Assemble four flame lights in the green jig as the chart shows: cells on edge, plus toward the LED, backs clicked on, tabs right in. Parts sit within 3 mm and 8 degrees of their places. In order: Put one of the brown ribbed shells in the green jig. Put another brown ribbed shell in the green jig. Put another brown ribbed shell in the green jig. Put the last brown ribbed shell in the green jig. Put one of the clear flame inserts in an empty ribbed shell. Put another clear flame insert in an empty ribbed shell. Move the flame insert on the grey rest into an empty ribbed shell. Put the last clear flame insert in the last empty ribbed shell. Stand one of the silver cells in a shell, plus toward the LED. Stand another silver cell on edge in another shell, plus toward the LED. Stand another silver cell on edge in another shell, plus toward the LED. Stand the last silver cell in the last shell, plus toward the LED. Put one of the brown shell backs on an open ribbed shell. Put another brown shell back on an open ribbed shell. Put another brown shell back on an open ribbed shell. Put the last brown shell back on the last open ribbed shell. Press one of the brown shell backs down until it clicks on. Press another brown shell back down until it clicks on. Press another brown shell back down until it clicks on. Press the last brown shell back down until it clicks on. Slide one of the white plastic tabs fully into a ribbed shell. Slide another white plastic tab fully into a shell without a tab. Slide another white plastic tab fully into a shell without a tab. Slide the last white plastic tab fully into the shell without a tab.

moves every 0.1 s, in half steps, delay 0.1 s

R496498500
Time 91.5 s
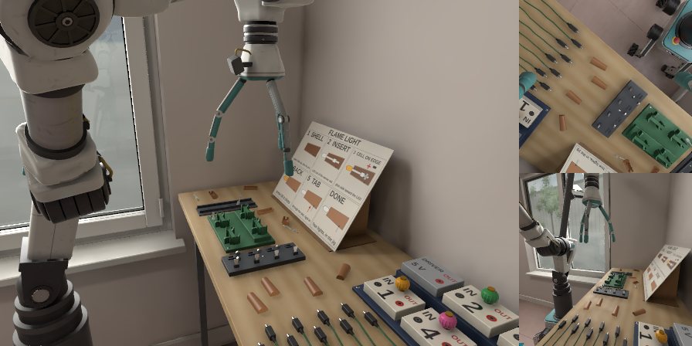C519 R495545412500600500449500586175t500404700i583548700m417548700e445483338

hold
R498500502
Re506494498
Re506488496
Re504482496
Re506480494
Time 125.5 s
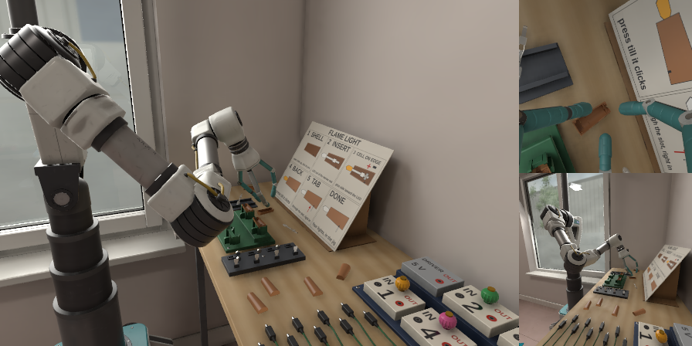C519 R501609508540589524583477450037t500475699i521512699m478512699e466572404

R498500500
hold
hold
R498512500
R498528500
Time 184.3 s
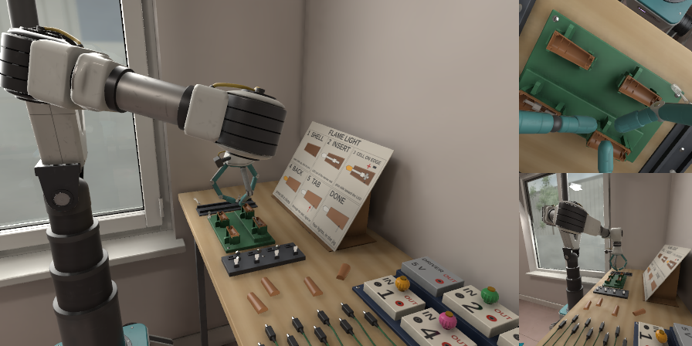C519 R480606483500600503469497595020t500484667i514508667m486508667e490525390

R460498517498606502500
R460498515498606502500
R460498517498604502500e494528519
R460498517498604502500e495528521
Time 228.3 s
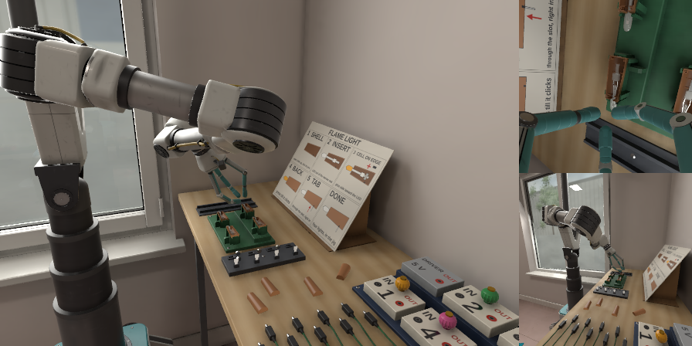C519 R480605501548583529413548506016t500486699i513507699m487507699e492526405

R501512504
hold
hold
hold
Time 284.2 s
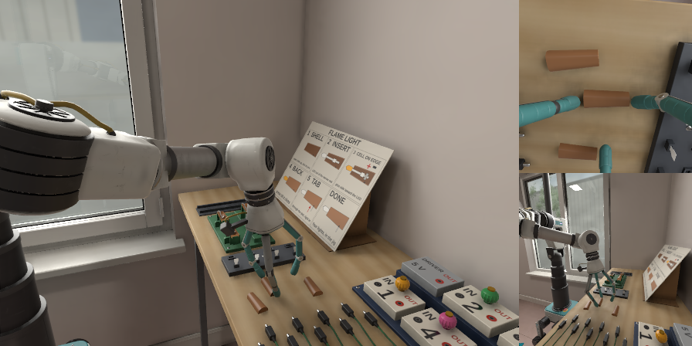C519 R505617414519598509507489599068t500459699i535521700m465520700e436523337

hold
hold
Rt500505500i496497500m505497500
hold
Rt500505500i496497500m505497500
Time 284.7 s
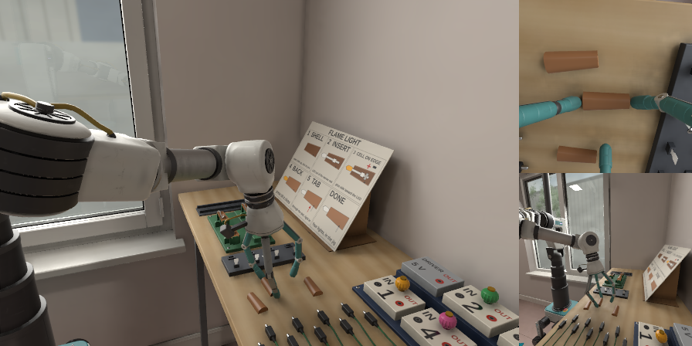C519 R505617414519598509507489599063t500462699i533519700m467519700e436523337

Rt500500501i499499500m501499500
Rt500503500i494496499m505497499
hold
R497486504t500505499i493495499m505497499
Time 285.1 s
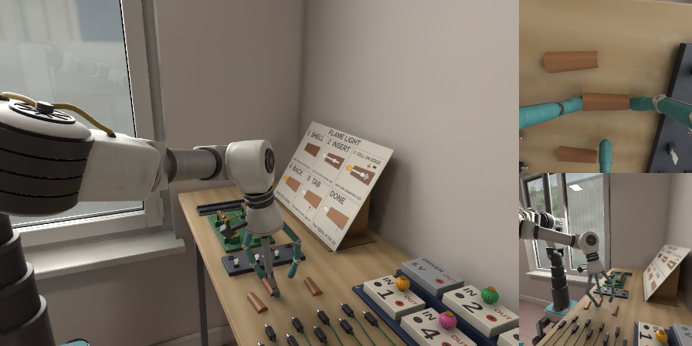C519 R505617414519598509507489599057t500464700i531519700m473516699e436523337

R495464509500502500500t500506499i495495499m503498499e504482499
R485436526
R472416550t500505499i496494499
R456422580498502500500
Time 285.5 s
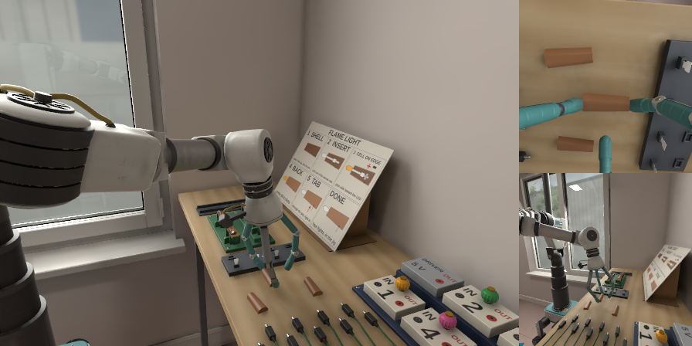C519 R504611416519598509508489599053t500465699i530519699m476513698e437521337

R444444608498504500500
R434470630498506500500
R429488638500506500500e539514580
R429496636500506500500e538514588
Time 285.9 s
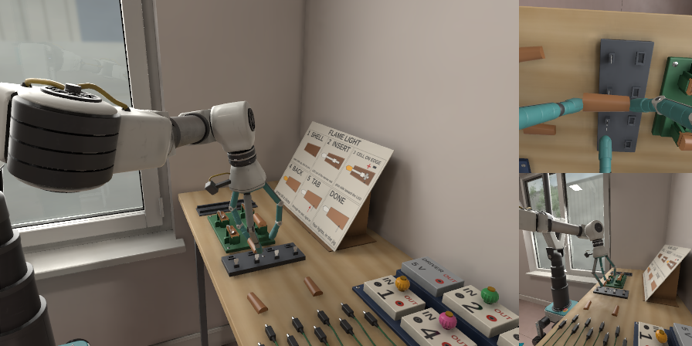C519 R495602435519598508510490599053t500465699i530519699m476513698e441520345

R431498632e534514592
R439496617500504500500i497493499e527514585
R452496593e519512570
R468498561502502500500
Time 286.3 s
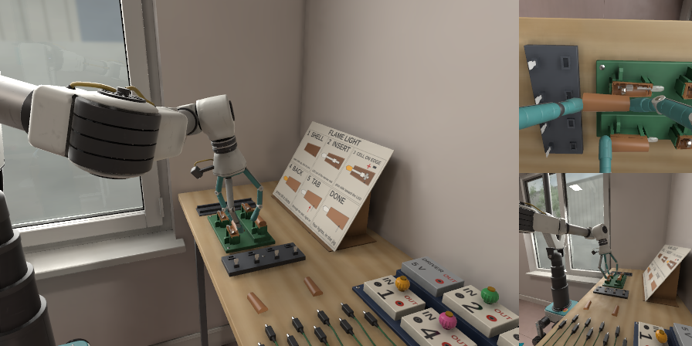C519 R484602457519598507513490599053t500465699i531519700m476513698e448522361

R482498531
hold
hold
hold
R498512500499500504500
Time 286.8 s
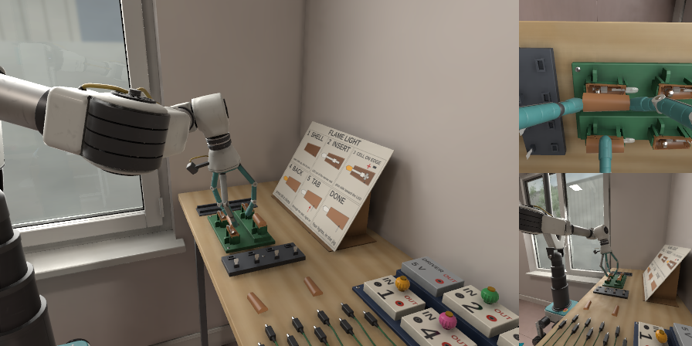C519 R481602462519598508514489599053t500465699i531519700m476513698e449523367

R500524502497500508500
R500530502497500508500
R500526502497502506500
R498516502
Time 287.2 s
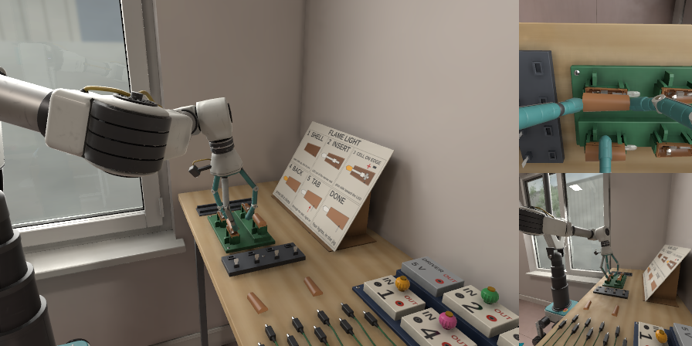C519 R481605462516599507514491599053t500465699i531519700m476513698e449524368

R498510500
hold
hold
hold
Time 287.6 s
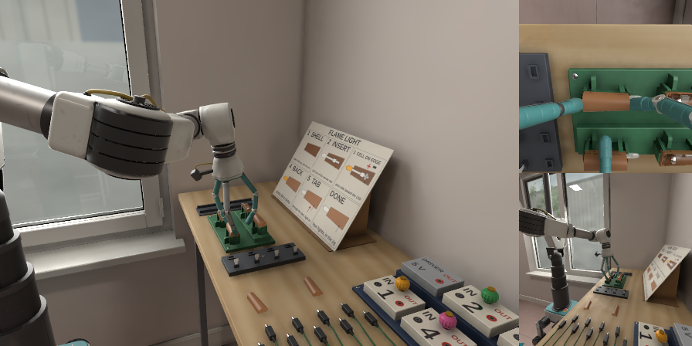C519 R481608462514599506515492599053t500465699i531519700m476513698e449526370

Rt500502500i498497500
Rt500499500i499500500
Ri501500500m499501500
Rt500498500i502500500m498501500
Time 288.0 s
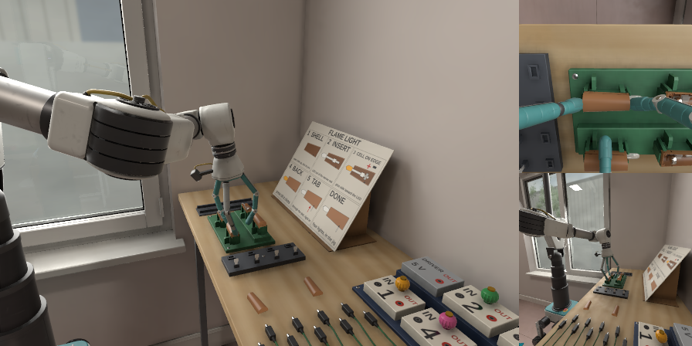C519 R481608462514599506515492599054t500465699i531519700m476513698e449526369

Rt500498500i502501500m497502500
Rt500497500i503501500m497502500
Rt500494500i505503500m490506501
Ri504501500m490506501
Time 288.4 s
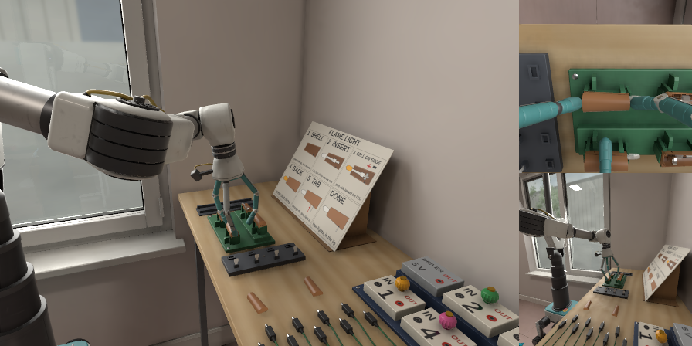C519 R481608462514599506515492599060t500462699i534520700m473515698e449526369

Ri502500500
hold
R496486503
R496468503
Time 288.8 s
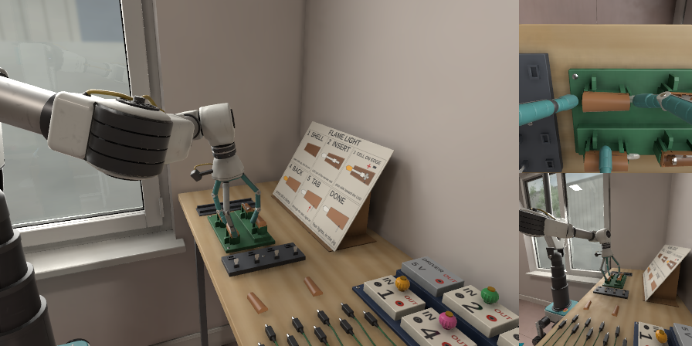C519 R481608462514599506515492599073t500457699i537521700m464521699e449526369

R498462502
R498472500
hold
hold
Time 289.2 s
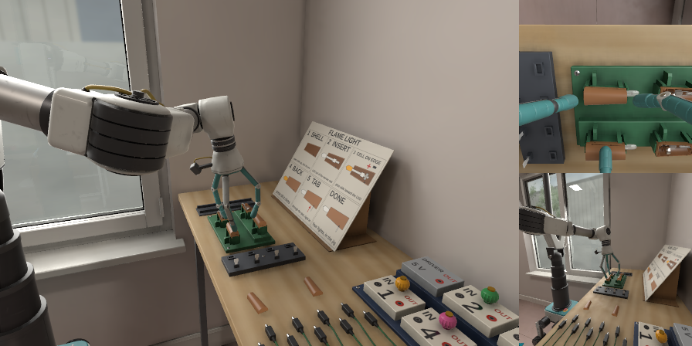C519 R481603462515599506515492599073t500457699i537521700m464521699e450524369

hold
R505488477500498498500t500502500i498499500m501499500
R511480448500496498500t500504499i494497499m505497499
R524476408502494498500t500502500i498499500m501500500e478478410
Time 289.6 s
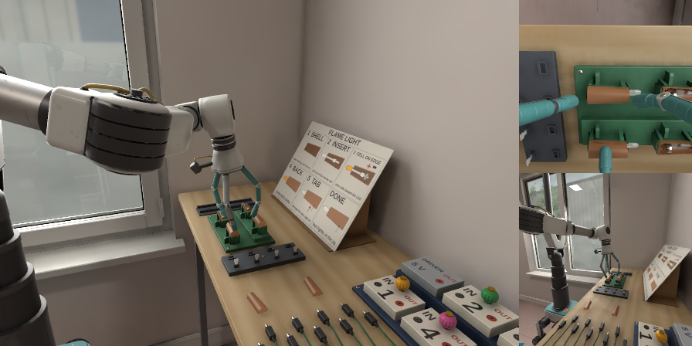C519 R481602460515599506514492599071t500458699i536521700m464521699e449523368

R530478377502492498500e467474389
R538486356502490498500m498501501e453476375
R538492348502490498500e443478374
R540500345501490496500e439482385
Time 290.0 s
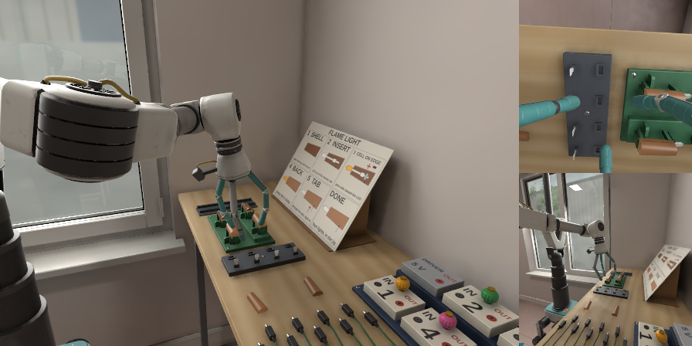C519 R487599439516598508509491599069t500459699i535520700m465521699e444519351

R539508348499490496500e436480393
R536528356499490496500
R533546371499492496500
R525554400500494498500
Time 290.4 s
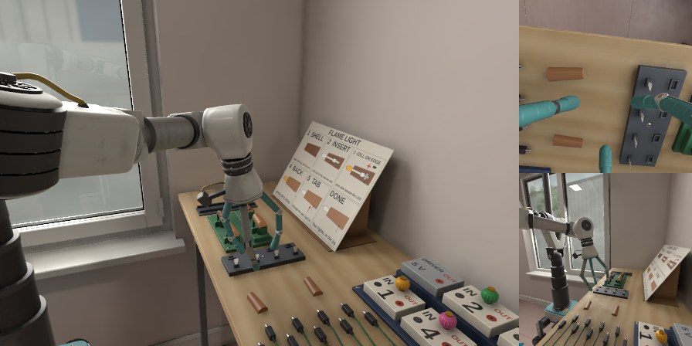C519 R494602413517598510503490599069t500459699i535520700m464521700e434516332

R517550429500496498500
R507532463
R502514486
hold
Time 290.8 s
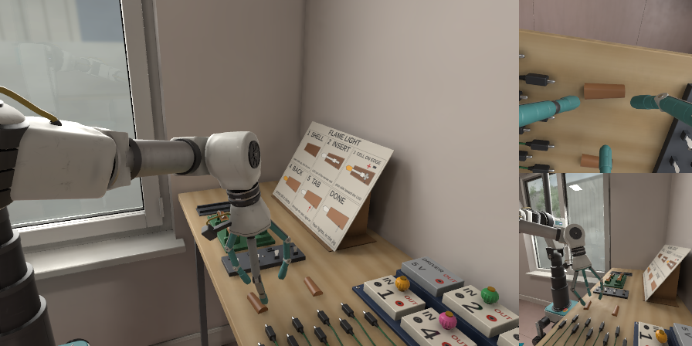C519 R498611401518598510500490599069t500459699i535520700m464520700e428517325

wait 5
R496496503
hold
hold
hold
R498510502
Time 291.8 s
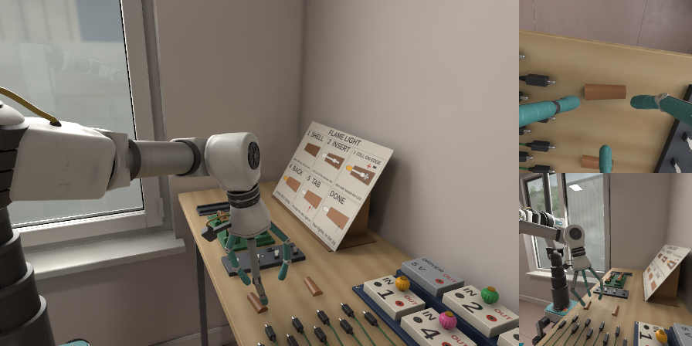C519 R498611401518598510500490599069t500459699i535520700m464520700e428518325

R498524502500498500500
R498534502
R498532500
R498520500
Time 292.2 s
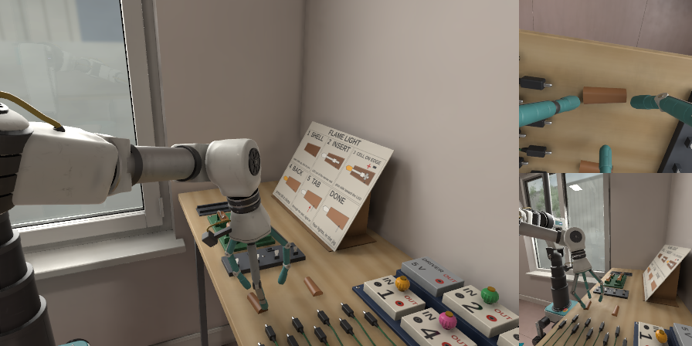C519 R498614401518598510500490599069t500459699i535520700m464520700e428519326

hold
hold
hold
Rt500505500i495497500m505497500
hold
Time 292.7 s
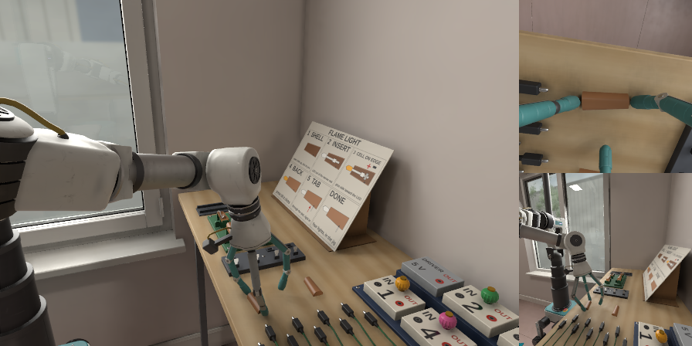C519 R498617401518598510499490599069t500459699i535520700m464520700e428520326

Rt500505500m505497500
Rt500501500
Rt500504500i495496499m504497499
hold
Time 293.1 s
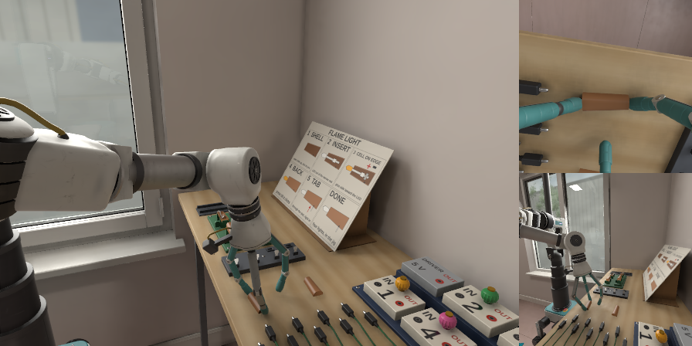C519 R498617401518598510499490599059t500463700i531519700m470517700e428520326

R497486504t500505499i494495499m504498499
R495466509t500505499i494494499
R490440528500502500500
R483418553500504500500
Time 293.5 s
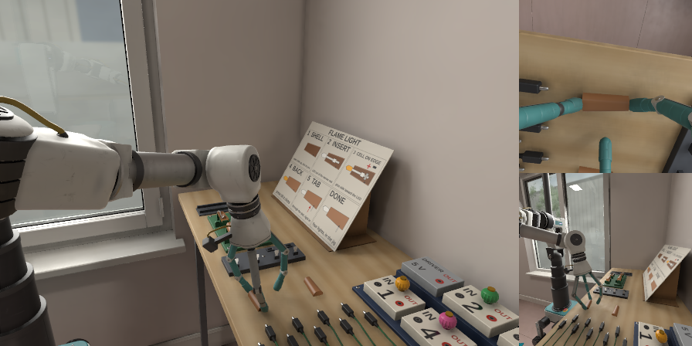C519 R498615402518598510499490599054t500464699i530519700m474515699e428519326

R474412582500504500500e525480525
R465420605500506500500e540482545
R458442623500506500500
R455468635498508500500
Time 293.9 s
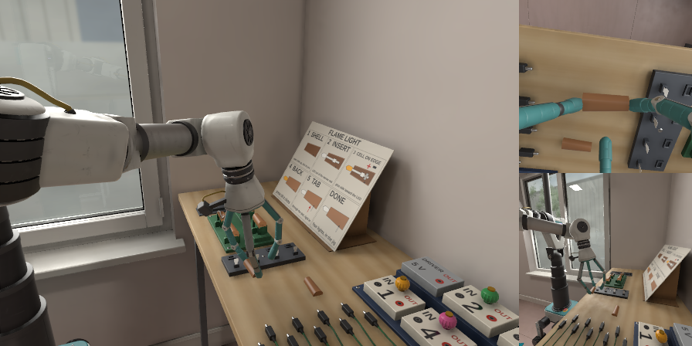C519 R494602414518598510502489599054t500464699i530519700m475515699e432516330

R454486639500508500500
R454494643500508500500i496493499
R454496641500506500500
R452498641500506500500e545516611
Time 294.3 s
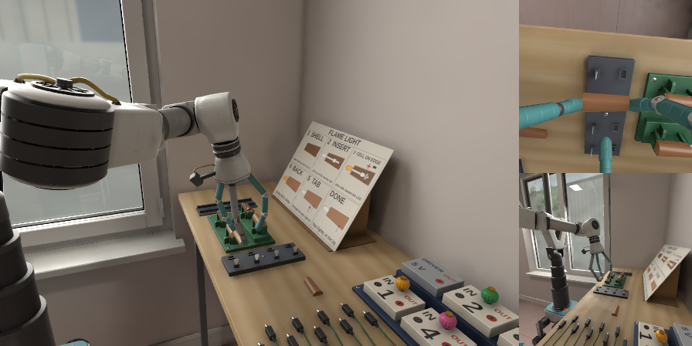C519 R487598437519598509507490599054t500464699i530519700m475515699e442519345

R452500641500506500500e539514616
R454500641502508500500e534512621
R455506637502508500500
R457510631502508498500
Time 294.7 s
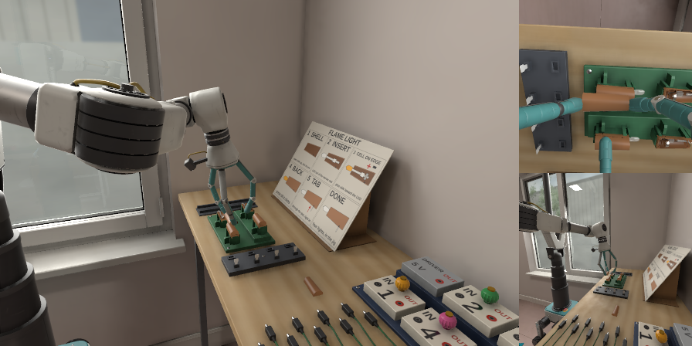C519 R479598462519598508511490599054t500464699i530519700m475515699e449521366

R461514614
R467514589500504500500
R480512559
R488506530502502500500
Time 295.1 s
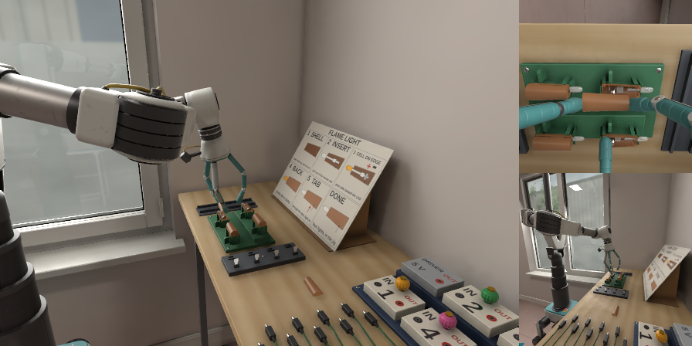C519 R473601482519598507514490598054t500464699i530519700m475515699e452525386

hold
hold
R498498500
hold
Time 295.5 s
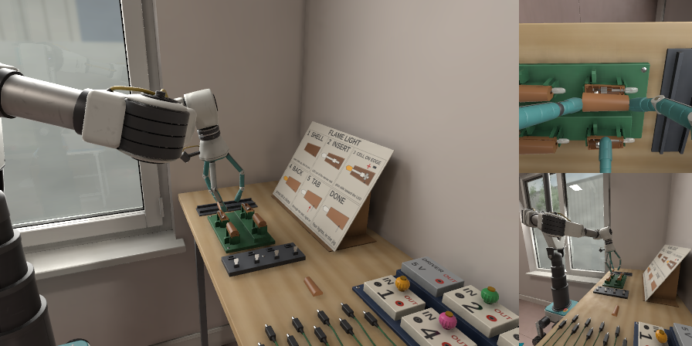C519 R471602486519598508515489598054t500464699i530519700m475515699e451526389

hold
hold
R498498498
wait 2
R498498500498500500500
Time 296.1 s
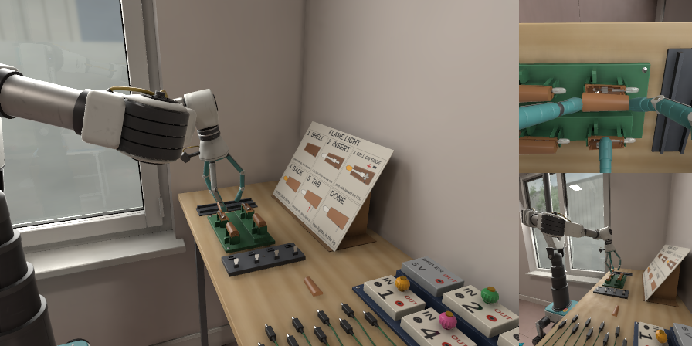C519 R471602486519598508515489598054t500464699i530519700m475515699e451526389

hold
R498498502
R498500502
R498510502498498502500
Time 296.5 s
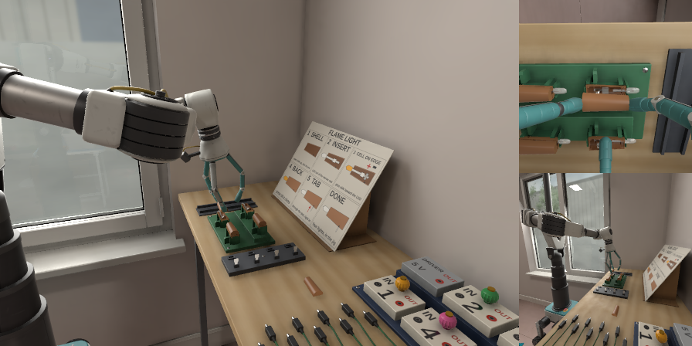C519 R472602486519598507515490598054t500464699i530519700m475515699e452526389

R500522502497494506500
R500528502497494506500
R500526502
R498518500498498502500
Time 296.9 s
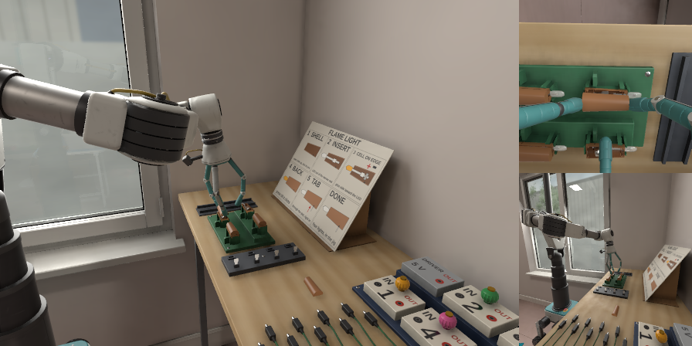C519 R472606486516599506513492599054t500464699i530519700m475515699e451527390

R498510500
hold
R496502501
hold
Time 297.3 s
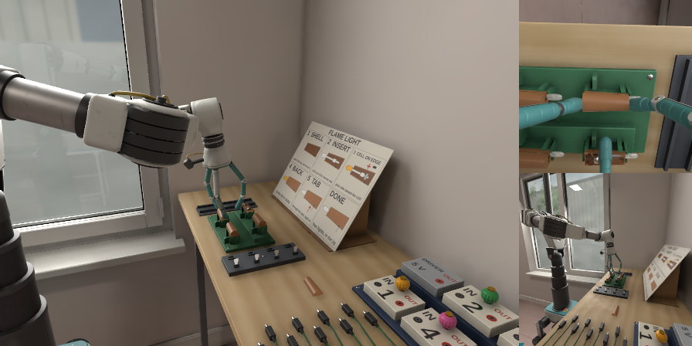C519 R472608486515599506512492599054t500464699i530519700m475515699e451528391

hold
hold
Ri496493499
Rt500502500i498497500
Rt500499500i500501500
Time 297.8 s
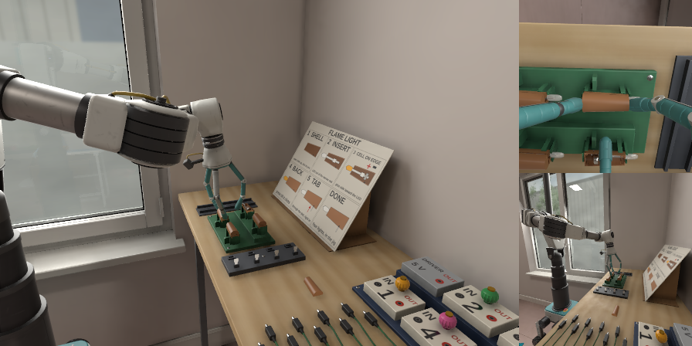C519 R472608486515599506512492599054t500465699i530519700m475515699e451529391

Ri501500500m499501500
Rt500498500i502500500m498501500
Rt500498500i502500500m497502500
Rt500497500i503501500m497502500
